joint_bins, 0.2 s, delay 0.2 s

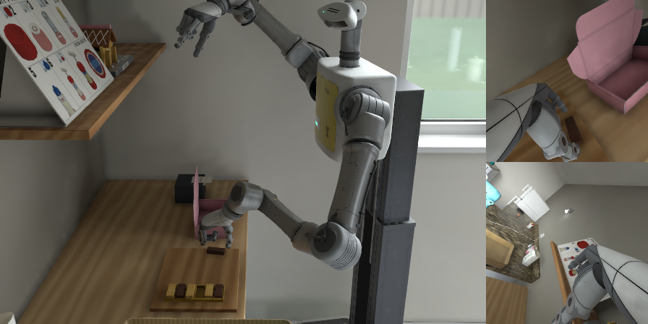R joints 127 53 -82 118 70 -51 59, 558 99 1510, 46 14 -87, 53 75 40, 68, tips 9 -6 134, 17 108 136, 7 47 80, -10 44 72. L joints 22 43 -59 124 15 -64 60, 499 99 890, -6 -16 -98, -94 33 0, 44, tips 12 -10 134, 16 -92 136, 7 -47 80, -11 -43 71. Torso joints 844. Base. Camera 662 1626 1784, -15 -92 -37, -99 17 -1

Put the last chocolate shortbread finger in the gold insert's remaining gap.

128 128 128 128 128 128 128 166 128 128 128 128 128 128 128 128 128 128 128 128 128 128 128 128 128 128 128 108 128 128 128 128 128 128 128 128 128 128 128 128 128 128 128 128
